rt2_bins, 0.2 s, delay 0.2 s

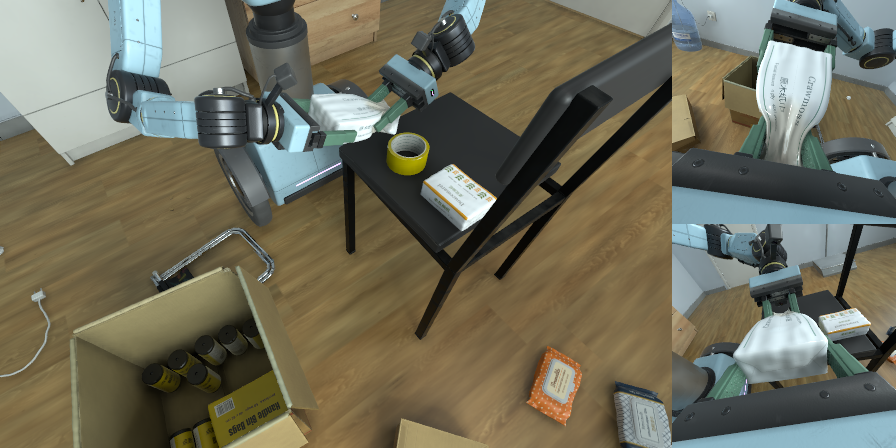R 452 -118 661, -1 91 -42, 100 0 -1, 93. L 454 -29 628, 0 -91 -42, -100 0 0, 42. Camera 892 -386 1059, -50 29 -81, 56 83 -5

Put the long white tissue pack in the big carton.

0 128 128 128 128 128 128 52 128 128 128 128 128 128 162
